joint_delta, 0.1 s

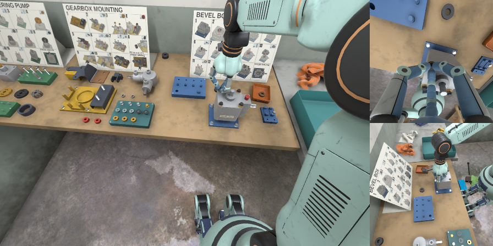R joints -8 13 90 -1 67 119, 476 64 143, 0 0 -100, -35 -94 0, 7, tips 0 -11 146, 10 5 146, -9 6 146. Torso joints 175. Camera 48 210 560, 53 0 -85, 0 -100 0

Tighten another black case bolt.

R500500500499499726493t500513493i485492490m514491490
